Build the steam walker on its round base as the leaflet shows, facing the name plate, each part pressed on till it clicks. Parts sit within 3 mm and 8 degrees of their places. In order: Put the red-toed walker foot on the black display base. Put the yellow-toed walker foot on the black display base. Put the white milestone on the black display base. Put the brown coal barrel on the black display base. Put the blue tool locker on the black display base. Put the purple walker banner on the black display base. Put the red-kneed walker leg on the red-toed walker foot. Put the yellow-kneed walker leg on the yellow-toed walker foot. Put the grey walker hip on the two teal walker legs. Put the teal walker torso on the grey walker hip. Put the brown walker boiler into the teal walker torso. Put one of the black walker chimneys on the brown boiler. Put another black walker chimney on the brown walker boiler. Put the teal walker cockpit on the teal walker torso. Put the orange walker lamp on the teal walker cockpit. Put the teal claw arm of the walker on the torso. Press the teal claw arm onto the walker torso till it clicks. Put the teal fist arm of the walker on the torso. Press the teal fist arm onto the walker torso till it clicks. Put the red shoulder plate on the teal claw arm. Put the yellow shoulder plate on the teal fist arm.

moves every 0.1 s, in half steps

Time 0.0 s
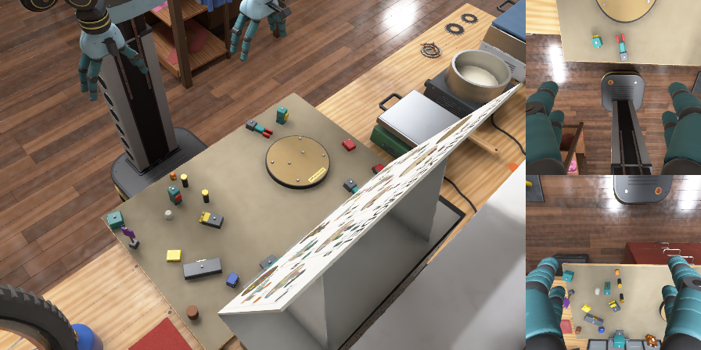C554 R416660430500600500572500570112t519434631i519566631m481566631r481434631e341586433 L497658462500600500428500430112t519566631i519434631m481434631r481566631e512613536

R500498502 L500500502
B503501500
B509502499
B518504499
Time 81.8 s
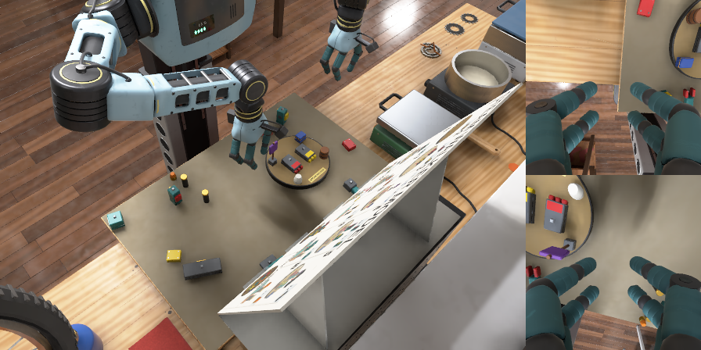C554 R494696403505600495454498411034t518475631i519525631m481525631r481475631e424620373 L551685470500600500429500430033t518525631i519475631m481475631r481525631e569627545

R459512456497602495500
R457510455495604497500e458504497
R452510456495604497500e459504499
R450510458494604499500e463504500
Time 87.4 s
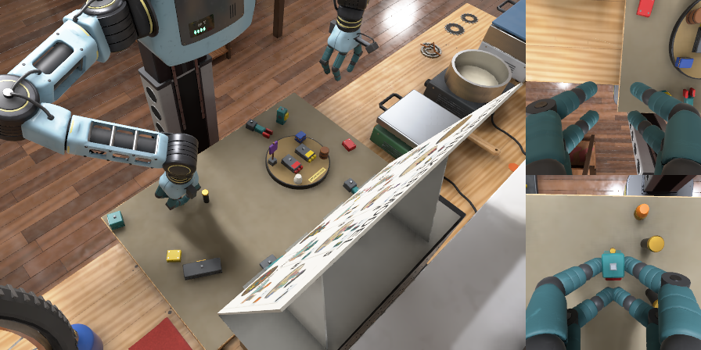C554 R449715387482597518572500569015t518484630i519515631m481505627r481495627e388633379 L551685470500600500429500430033t518525631i519475631m481475631r481525631e569627545

R532404513
R564400527
R596412538
R622432548
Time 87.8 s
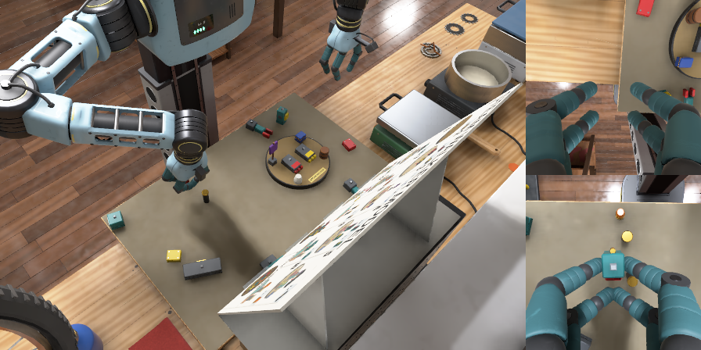C554 R457700390482597518572500569015t518484630i519515631m481505627r481495627e393629376 L551685470500600500429500430033t518525631i519475631m481475631r481525631e569627544

R637446556
R642454559
R644458561e655470496
R644458561
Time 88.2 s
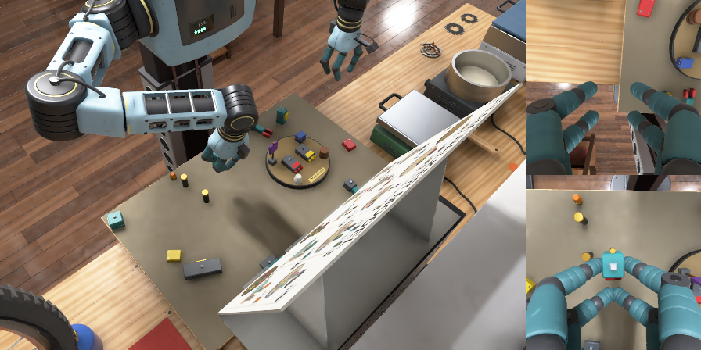C554 R480692398481596518572501570015t518484630i519515631m481505627r481495627e417624372 L551685470500600500429500430033t518525631i519475631m481475631r481525631e569627544

R646458560
R648460560
R646470560
R637500558501498496500
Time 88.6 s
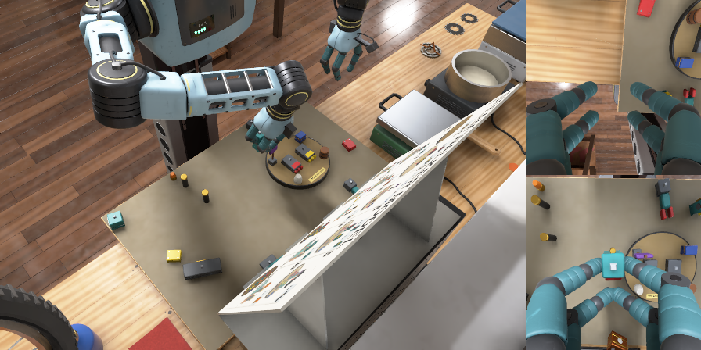C554 R501686406481596518572501570015t518484630i519515631m481505627r481495627e442621377 L551685470500600500429500430033t518525631i519475631m481475631r481525631e569627544

R621534552
R588576538
R554604525
R524602512
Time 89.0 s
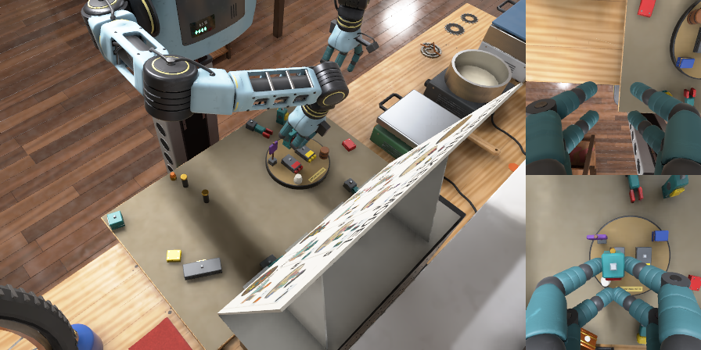C554 R520692414480596519571501570015t518484630i519515631m481505627r481495627e458627386 L551685470500600500429500430033t518525631i519475631m481475631r481525631e569627545

R507578504
R500546502
hold
hold
